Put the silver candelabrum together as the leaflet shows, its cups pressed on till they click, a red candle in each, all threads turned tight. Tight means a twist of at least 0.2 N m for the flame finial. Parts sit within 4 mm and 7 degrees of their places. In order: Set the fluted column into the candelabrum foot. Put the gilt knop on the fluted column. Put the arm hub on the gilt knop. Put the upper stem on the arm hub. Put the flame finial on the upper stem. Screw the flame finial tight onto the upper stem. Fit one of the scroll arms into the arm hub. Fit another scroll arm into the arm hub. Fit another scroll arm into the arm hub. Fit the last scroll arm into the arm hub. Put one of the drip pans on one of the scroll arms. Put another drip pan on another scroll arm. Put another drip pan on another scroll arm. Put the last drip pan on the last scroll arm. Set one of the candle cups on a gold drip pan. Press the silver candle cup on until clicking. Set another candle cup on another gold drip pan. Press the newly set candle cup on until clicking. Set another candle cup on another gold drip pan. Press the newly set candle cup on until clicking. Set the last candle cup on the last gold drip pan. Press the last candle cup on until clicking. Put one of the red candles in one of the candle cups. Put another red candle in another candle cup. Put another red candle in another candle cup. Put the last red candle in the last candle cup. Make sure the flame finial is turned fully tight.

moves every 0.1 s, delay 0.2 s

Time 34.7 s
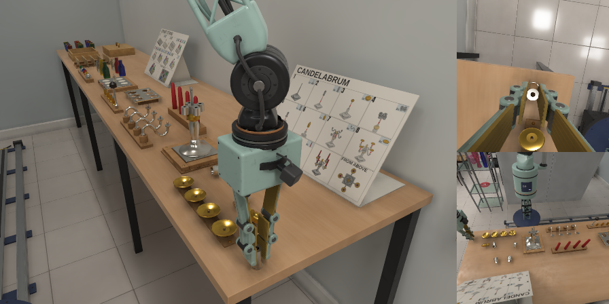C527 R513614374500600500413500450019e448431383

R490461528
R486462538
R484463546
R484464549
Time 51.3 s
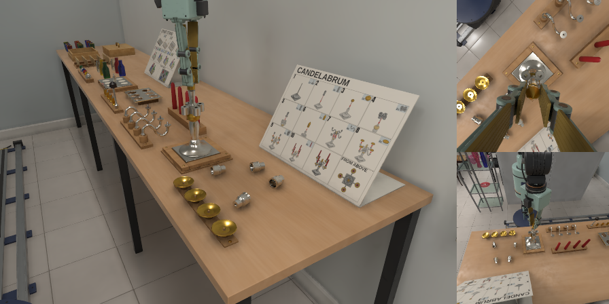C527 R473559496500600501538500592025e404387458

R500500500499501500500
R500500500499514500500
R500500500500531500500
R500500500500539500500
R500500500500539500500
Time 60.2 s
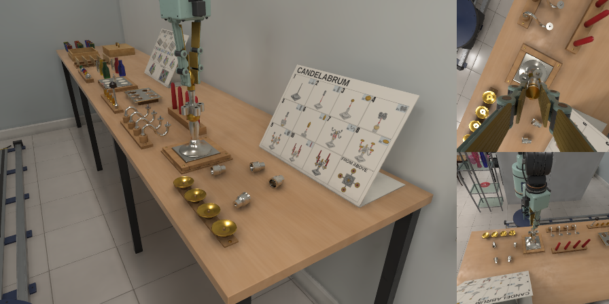C527 R473560496500600500571500571025e404387458

R500500500501539500500
R500500500500539500500
R500500500500539500500
R500500500500539500500
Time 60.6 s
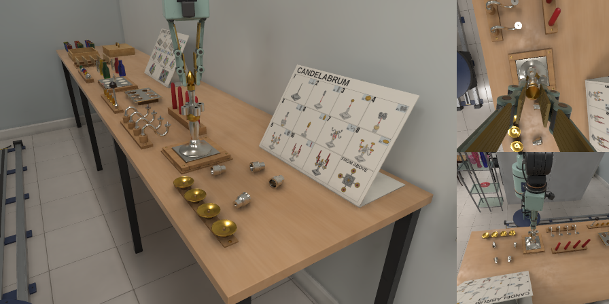C527 R473560496500600500599500517025e403387458

R501500500500539500500
R501500500500539500500
R501500500500538500500
R501500500500539500500
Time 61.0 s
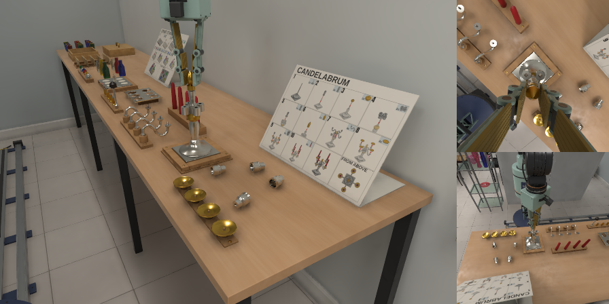C527 R473560496500600500591500458025e404387458

R501500500500539499500
R501500500500539499500
R501500500500539500500
R501500500500539500500
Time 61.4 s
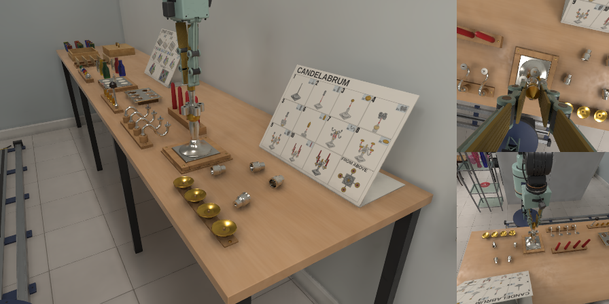C527 R473560496500600500557500418025e404387458

R501500500500538499500
R501500500500538499500
R501500500500539500500
R501500500500539500500
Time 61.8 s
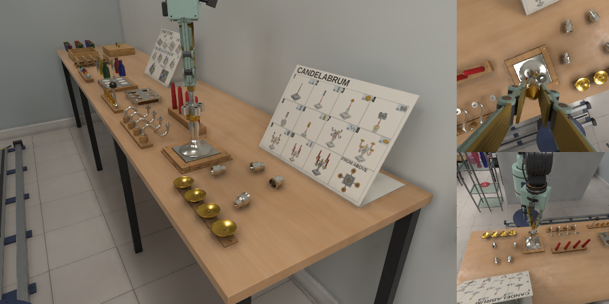C527 R473560496500600500493500400025e404387458

R501500500500539500500
R501500500500539500500
R501500499500539500500
R501500499500539500500
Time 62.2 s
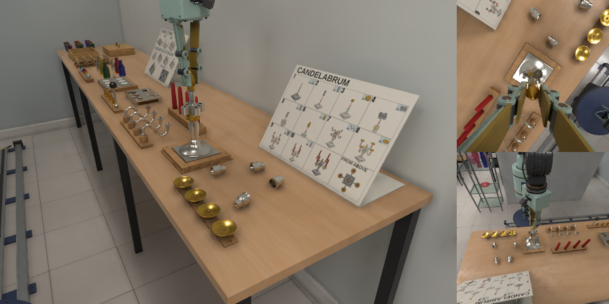C527 R473560496500600500437500422025e404387458

R501500499500539500500
R501500500500539500500
R500500500500539500500
R500500499500539500500
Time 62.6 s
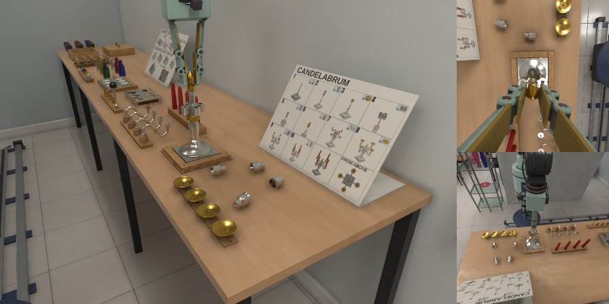C527 R473560496500600500404500472025e404387458

R500500499500539500500
R500500499500539500500
R500500499500539500500
R500500499500538500500
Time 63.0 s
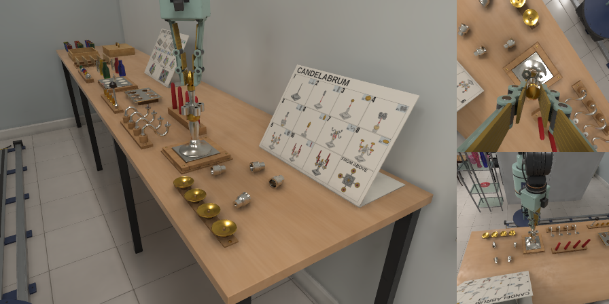C527 R473560496500600500405500532025e404387458

R500500499500532500500
R500500500500518500500
hold
hold
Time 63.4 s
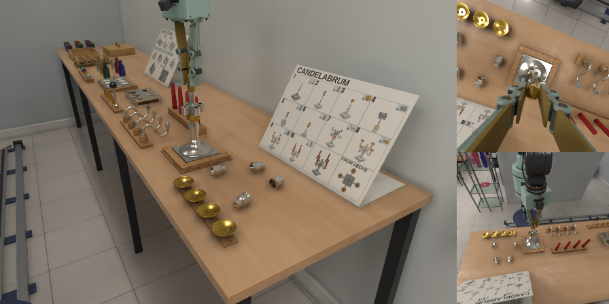C527 R473560496500600500434500575025e404387458

R500500499500483500511
R500500499500467500500
R500500499500462500500
R500500500500461500500
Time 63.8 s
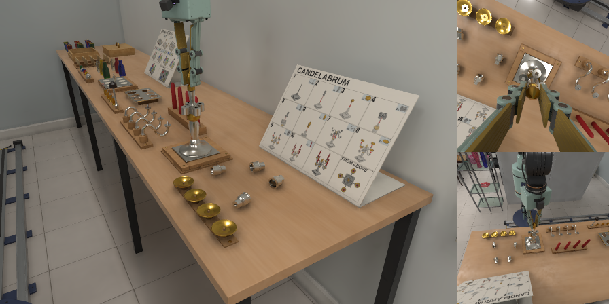C527 R473560496500600500423500563025e404387458

R500500500500461500500
R500500500500461500500
R500500500500461500500
R500500500500461500500
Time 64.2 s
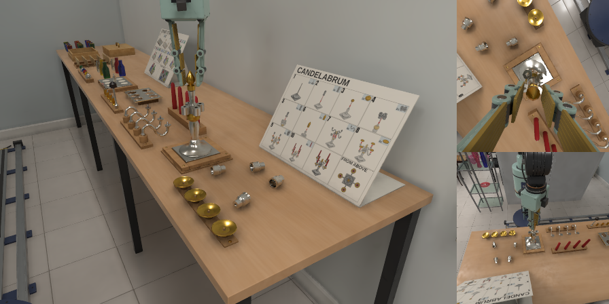C527 R473560496500600500400500509036e404387458

R500501500500461500500
R500500500500461500500
R500500500500461500500
R500500500500461500500
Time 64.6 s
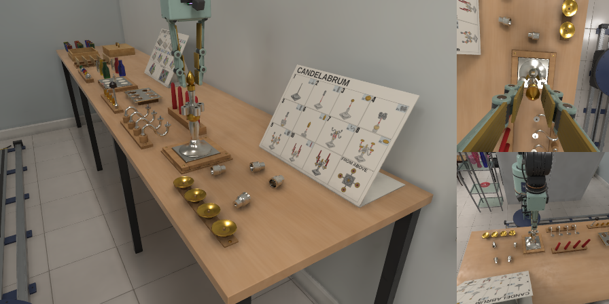C527 R473560496500600500413500450036e404387458

R500500500500461500500
R500500500500462500500
R500500500500462500500
R500500500500461500500
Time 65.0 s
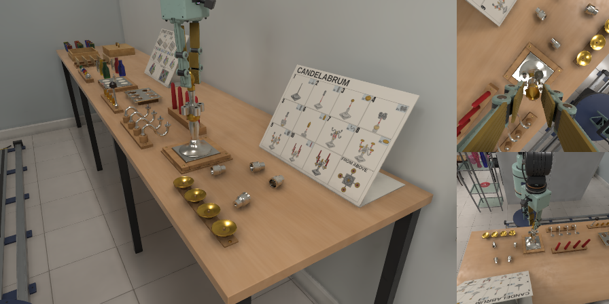C527 R473560496500600500458500409036e404387458

R500500500500461500500
R500500500500461500500
R500500500500461500500
R500500500500462500500
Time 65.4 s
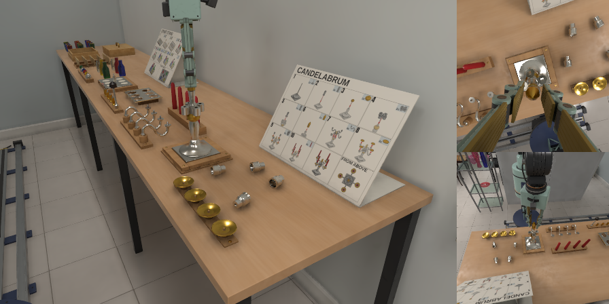C527 R473560496500600500517500401036e404387458

R500500500500462500500
R500500500500461500500
R500500500500461500500
R500500500500461500500
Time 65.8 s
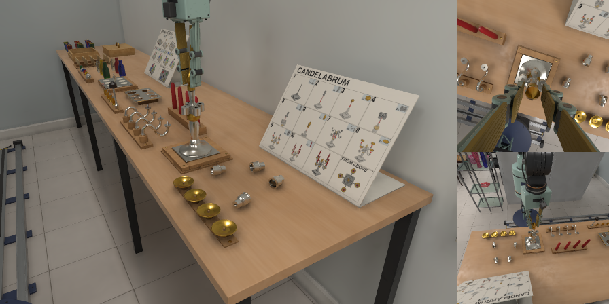C527 R473560496500600500570500428036e404387458

R500500500500461500500
R500500500500461500500
R500500500500462500500
R500500500500462500500
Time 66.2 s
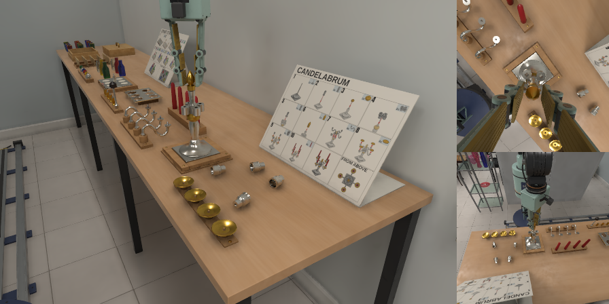C527 R473560496500600500598500481036e404387458

R500500500500461500500
R500500500500461500500
R500500500500461500500
R500500500500461500500
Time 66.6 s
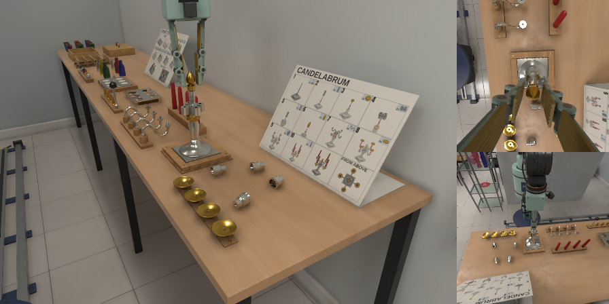C527 R473560496500600500591500540036e404387458

R500500500500461500500
R500500500500461500500
R500500500500461500500
R500500500500461500500
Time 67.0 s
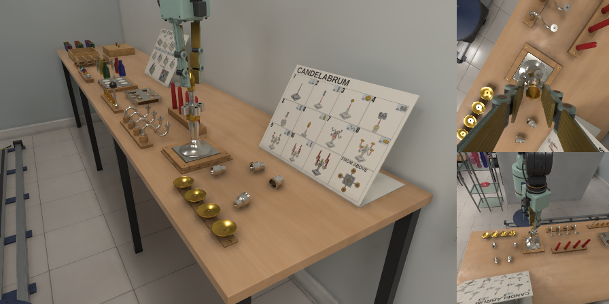C527 R473560496500600500552500585036e404387458

R500500500500462500500
R500500500500463500500
R500500500500472500464
R500500500500501500500
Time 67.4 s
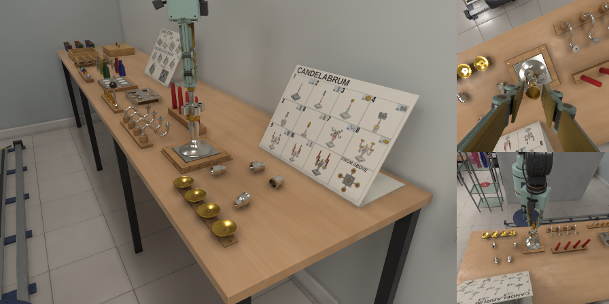C527 R473560496500600500494500600036e404387458

R500500500500528500500
R500500500500538500500
R501500500500540500500
R500500500500540500500
